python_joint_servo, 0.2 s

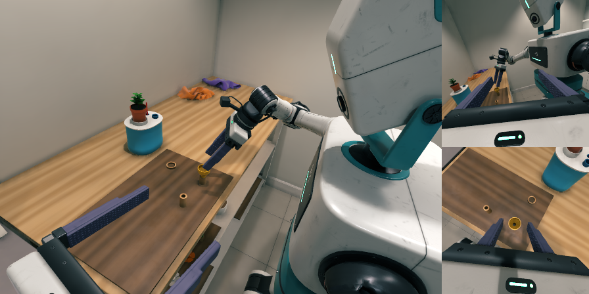R joints 60 51 -46 136 -114 98 49, 432 -167 115, 46 19 -87, 37 -93 0, 67. L joints 22 46 16 110 -37 97 -46, 312 212 302, -19 -98 -7, -98 20 -5, 128. Torso joints 273. Base. Camera 189 394 590, 29 -77 -57, -90 -42 12
right.servo_j([1.043, 0.891, -0.808, 2.369, -1.997, 1.706, 0.850])
right.gripper.move(0.067)
left.servo_j([0.390, 0.802, 0.282, 1.914, -0.638, 1.694, -0.802])
left.gripper.move(0.128)
torso.move(0.273)
base.move(0.000, 0.000, 0.000)

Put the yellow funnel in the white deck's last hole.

right.servo_j([0.990, 0.894, -0.841, 2.367, -2.075, 1.656, 0.840])
right.gripper.move(0.058)
